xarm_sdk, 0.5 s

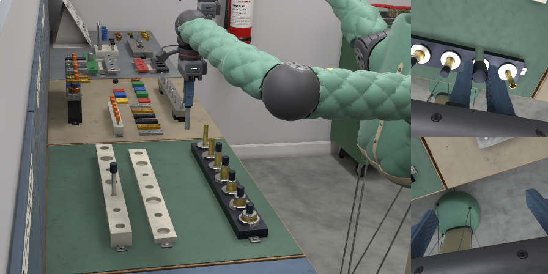R 623 -401 305, 0 0 -100, 0 -100 0, 110. L 717 -22 208, 0 0 -100, 9 -100 0, 17. Base. Camera 922 1613 737, -15 -92 -36, -99 14 5
right.set_servo_cartesian([622.6, -400.7, 304.8, -179.9, 0.1, 0.0])
right.set_gripper_position(850)
left.set_servo_cartesian([717.3, -22.2, 207.9, 179.9, -0.2, 5.0])
left.set_gripper_position(134)
base.move(0.0, 0.0, 0.0)

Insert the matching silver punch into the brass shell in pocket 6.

right.set_servo_cartesian([622.3, -400.9, 304.9, -179.9, 0.1, 0.0])
left.set_servo_cartesian([641.0, -49.3, 180.9, 179.9, 0.1, 5.0])
left.set_gripper_position(72)
